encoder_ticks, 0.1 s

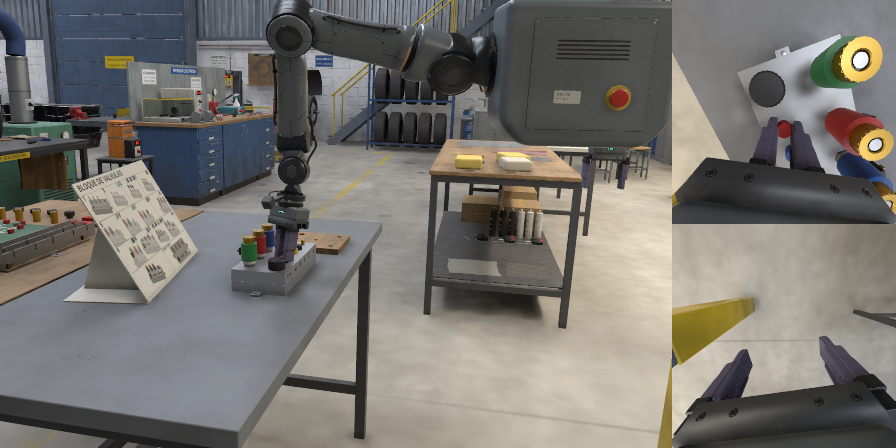R joints 102 44 -115 94 -73 8 139, 518 -289 206, 0 0 -100, 0 100 0, 94. L joints 30 108 -87 112 -40 -8 53, 121 611 72, -12 10 -99, 64 77 0, 21. Torso joints 525. Base. Camera -1269 420 485, 97 5 -23, 5 -100 2
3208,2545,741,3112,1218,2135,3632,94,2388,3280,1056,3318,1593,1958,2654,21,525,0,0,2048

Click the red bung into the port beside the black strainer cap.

3208,2544,741,3112,1218,2134,3631,94,2388,3279,1057,3319,1592,1957,2655,54,525,0,0,2048
